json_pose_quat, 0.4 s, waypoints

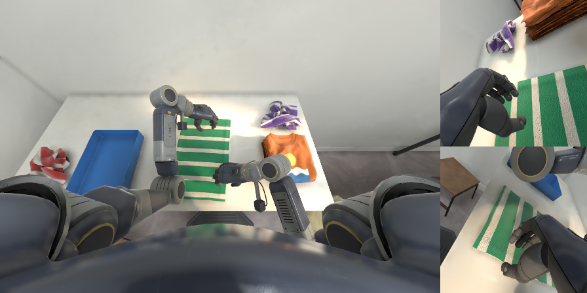R 239 -26 62, 1 5 -100, 15 99 5, 36, tips 15 21 125, 21 72 126, 4 72 125, -13 73 122, -28 75 109. L 483 58 101, 1 -5 -100, -33 94 -5, 36, tips 15 -21 124, 21 -72 125, 4 -72 126, -13 -73 122, -28 -75 109. Base. Head 0 62. Camera 97 0 646, 47 0 -88, 0 -100 0
{"right": {"position": [0.239, -0.026, 0.062], "rotation": [0.001, 0.077, 0.997, 0.027], "gripper": 0.036, "thumb": [0.015, 0.021, 0.125], "index": [0.021, 0.072, 0.126], "middle": [0.004, 0.072, 0.125], "ring": [-0.013, 0.073, 0.122], "little": [-0.028, 0.075, 0.109]}, "left": {"position": [0.483, 0.058, 0.101], "rotation": [0.003, -0.165, 0.986, -0.024], "gripper": 0.036, "thumb": [0.015, -0.021, 0.124], "index": [0.021, -0.072, 0.125], "middle": [0.004, -0.072, 0.126], "ring": [-0.013, -0.073, 0.122], "little": [-0.028, -0.075, 0.109]}, "base": [0.000, 0.000, 0.000], "head": [-0.001, 1.081]}

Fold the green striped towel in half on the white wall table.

{"right": {"position": [0.243, -0.005, 0.055], "rotation": [0.000, 0.042, 0.998, 0.048], "index": [0.021, 0.073, 0.126], "middle": [0.004, 0.072, 0.126]}, "left": {"position": [0.552, -0.032, 0.056], "rotation": [0.001, 0.039, 0.999, 0.023], "index": [0.021, -0.073, 0.125], "ring": [-0.012, -0.072, 0.122]}}
